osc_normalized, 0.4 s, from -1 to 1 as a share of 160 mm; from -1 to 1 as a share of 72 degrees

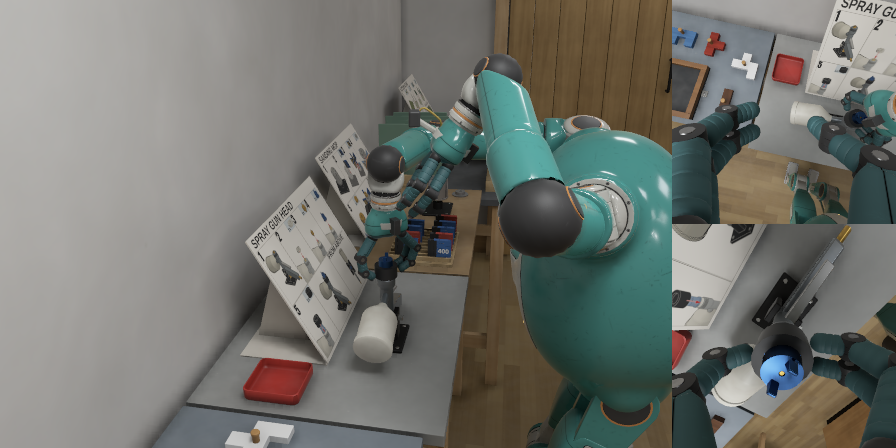R 394 139 158, 1 -1 -100, -70 -71 0, 48, tips 0 -36 138, 12 29 130, -12 30 130. L 299 313 387, 55 15 -82, 27 -96 1, 43, tips 0 31 145, 12 -30 147, -12 -30 147. Base. Camera 51 1270 739, 34 -86 -37, -94 -35 -5

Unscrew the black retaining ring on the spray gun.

[-0.005, 0.009, 0.002, 0.006, -0.001, -0.640, 0.17, 0.000, 0.007, -0.030, 0.000, 0.029, 0.025, 0.000, 0.024, 0.025, 0.000, 0.000, 0.000, 0.000, 0.000, 0.000, 0.31, 0.000, 0.000, 0.000, 0.000, 0.000, 0.000, 0.000, 0.000, 0.000, 0.000, 0.000, 0.000]
